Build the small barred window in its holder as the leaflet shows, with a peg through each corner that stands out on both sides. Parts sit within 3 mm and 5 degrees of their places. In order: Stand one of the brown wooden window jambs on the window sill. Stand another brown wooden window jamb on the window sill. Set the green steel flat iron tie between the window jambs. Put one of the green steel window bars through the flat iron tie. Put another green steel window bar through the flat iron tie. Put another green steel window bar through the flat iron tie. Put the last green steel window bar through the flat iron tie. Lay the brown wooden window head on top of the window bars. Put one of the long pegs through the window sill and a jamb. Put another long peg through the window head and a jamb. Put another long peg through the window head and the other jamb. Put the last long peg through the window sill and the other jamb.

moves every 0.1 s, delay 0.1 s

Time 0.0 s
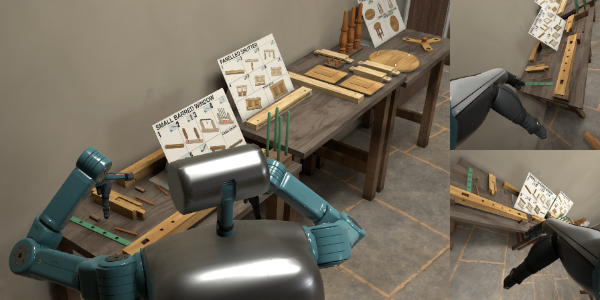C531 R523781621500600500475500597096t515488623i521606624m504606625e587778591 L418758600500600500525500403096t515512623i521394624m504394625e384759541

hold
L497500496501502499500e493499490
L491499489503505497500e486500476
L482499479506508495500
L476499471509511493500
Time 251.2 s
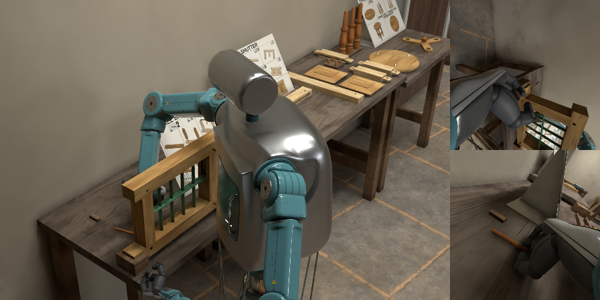C531 R433849717475595516555500584008t518530606i518563608m506543574e445750729 L449807589485468593562424484009t518470606i518436608m506456574e535778516

Ri500496501
Ri500496501
Rt499501501i500496501
Rt499498500i500495500
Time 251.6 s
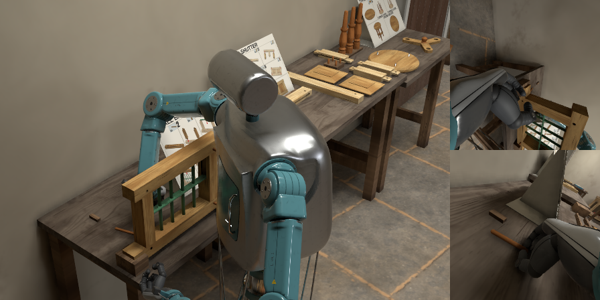C531 R433849717475595516555500584001t518535606i519558608m506543574e445750729 L449807589485468593562424484009t518470606i518436608m506456574e535778516

Rt500500499i500499499m500500499
Rt501503498i501497498m500500497
Rt501506497i501496497
Rm500500497
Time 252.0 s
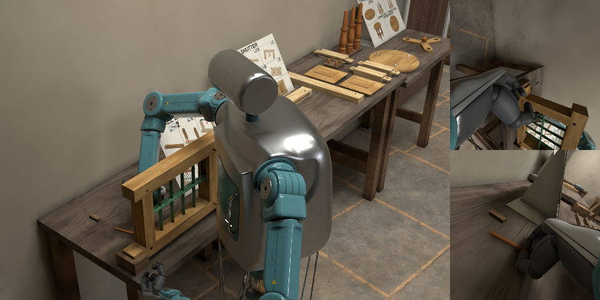C531 R433849717475595516555500584000t518534605i519555607m506543573e445750729 L449807589485468593562424484009t518470606i518436608m506456574e535778516

Rt500506498i500495498m500500497
Rm500500497
Rm500500497
Ri501495498m500500497
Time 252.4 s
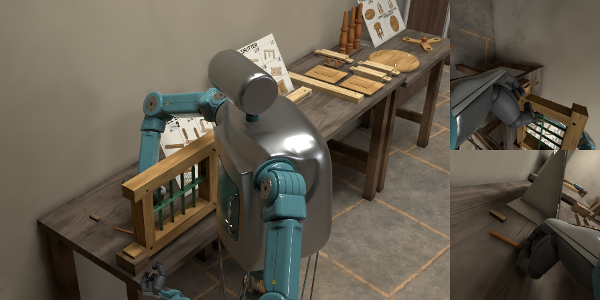C531 R433849717475595516555500584000t518536605i519555607m506543569e445750729 L449807589485468593562424484009t518470606i518436608m506456574e535778516

R500499499
R500488499m500500497
R499475499t501504498i501496498m500500497
R497461497500501500500t500502499i500498499
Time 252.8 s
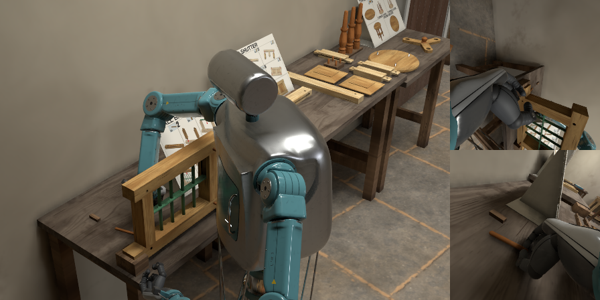C531 R433847717475596516555500584000t518536605i519555607m507543566e445749729 L449808589485468593562424484009t518470606i518436608m506456574e535778516

R495453494501502499500m500501499
R492447491501503499500t500503499i500497499
R491445489501504499500t501504499
R491444489501504499500i501496498e501475506
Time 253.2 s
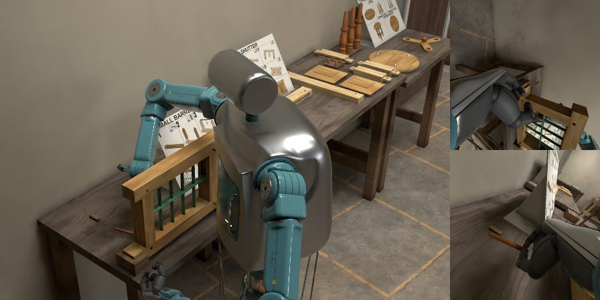C531 R431829715476596517556499583000t518535605i519555608m507544564e447740735 L449807589485468593562424484009t518470606i518436608m506456574e535778516

R492444489501503498500t501505498i501495498m500501499
R492444489501503498500t501506497i501494497
R491444489501504498500
R492444487500504498500i501494497e496471496
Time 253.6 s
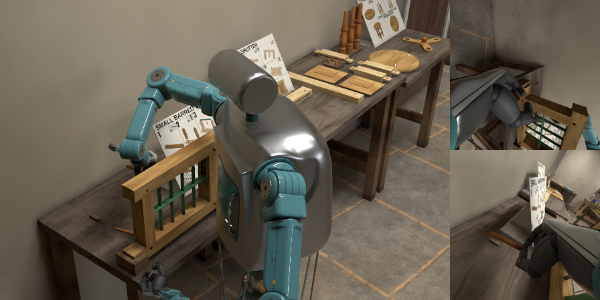C531 R428805710478596519560498580000t518536606i519555608m507545563e448730737 L449807589485468593562424484009t518470606i518436608m506456574e535778516

R494445483500503499500e493467490
R499448476500503499500e490467485
R505453469499503498500e489466478
R512463461498502498500e487471475
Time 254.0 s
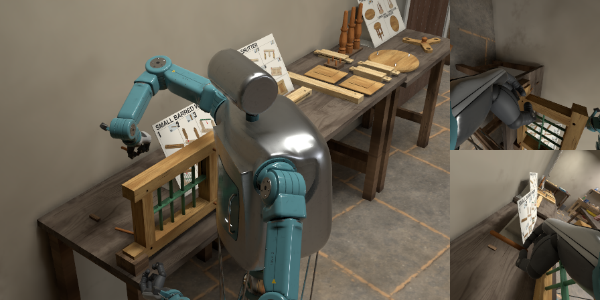C531 R426783703481596519564497577000t518536606i519555608m507545563e446718734 L449807589485468593563424484009t518470606i518436608m506456574e535778516

R517472455497501498500e485479470
R522482451496500498500e484484467
R524488450496500499500e484486464
R526492449495501499500e485489461
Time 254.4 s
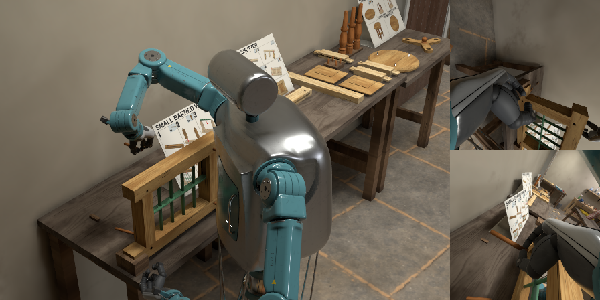C531 R433770685483597516565499576000t518536606i519555608m507545563e440708722 L449807589485468593562424484009t518470606i518436608m506456574e535778516

R526493448495501498500e486491459
R526493448495500498500e489489457
R526493448495500498500e491491456
R526493449494500499500e495491455
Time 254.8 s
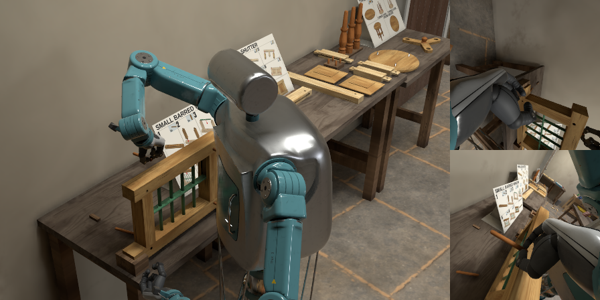C531 R444767664484598510565502576000t518536606i519555608m507545563e434703705 L449807589485468593562424484009t518470606i518436608m506456574e535778516

R526493448494500499500e497493455
R526493448495500499500e500493453
R525496448496500499500e502497451
R522509451500499501500e504503446
